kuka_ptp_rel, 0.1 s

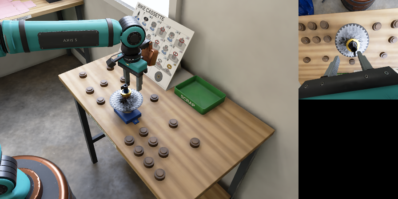R joints 29 2 95 0 83 -29, 604 -295 167, 0 0 -100, 0 100 0, 55. Base. Camera 97 -847 789, 54 49 -69, 68 -73 0

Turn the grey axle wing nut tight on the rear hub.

PTP_REL {A1 0.91, A2 -0.20, A3 0.21, A4 -0.06, A5 -0.13, A6 -0.92}
